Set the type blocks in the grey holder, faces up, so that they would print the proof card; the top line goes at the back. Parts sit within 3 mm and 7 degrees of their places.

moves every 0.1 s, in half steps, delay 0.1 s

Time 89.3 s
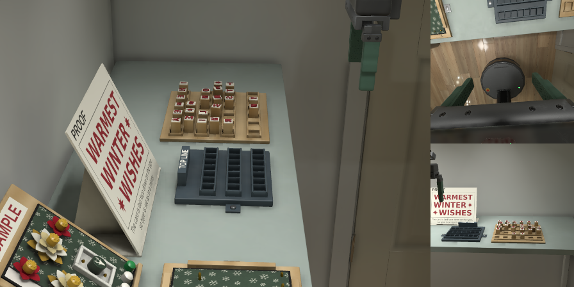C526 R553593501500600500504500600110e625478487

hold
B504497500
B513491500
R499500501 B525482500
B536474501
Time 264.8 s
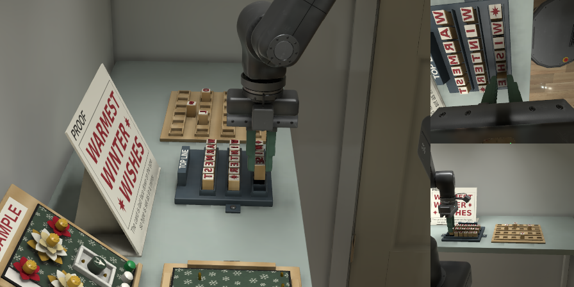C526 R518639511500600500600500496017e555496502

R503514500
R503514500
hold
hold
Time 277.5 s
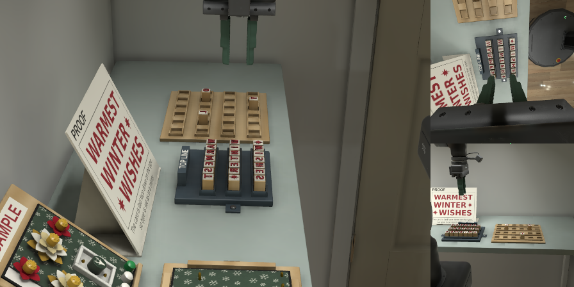C526 R508597525500600500600500496027e581482513

hold
hold
hold
hold
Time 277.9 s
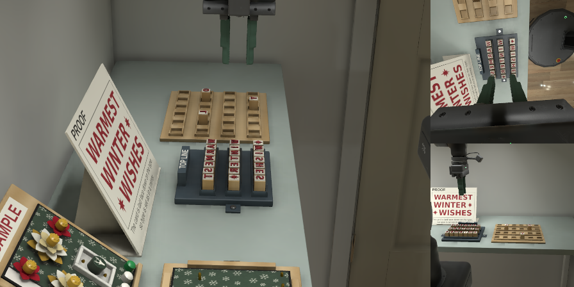C526 R508597525500600500600500496027e581482513

hold
hold
hold
hold
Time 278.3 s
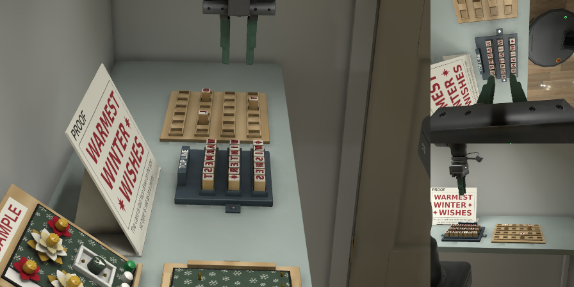C526 R508597525500600500600500496027e581482513

done
